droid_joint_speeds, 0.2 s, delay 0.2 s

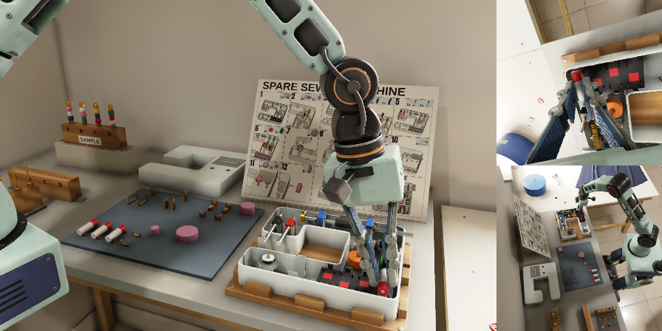R joints 22 40 -26 104 18 28 109, 415 -394 78, 7 -24 -97, -25 94 -25, 13. Torso joints 360. Base. Camera -104 -544 449, 74 56 -37, 60 -80 -2

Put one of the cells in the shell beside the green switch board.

[0.02, 0.06, 0.03, 0.00, 0.03, -0.05, -0.02, 1.00, -0.001, 0.000, 0.000, 0.00]
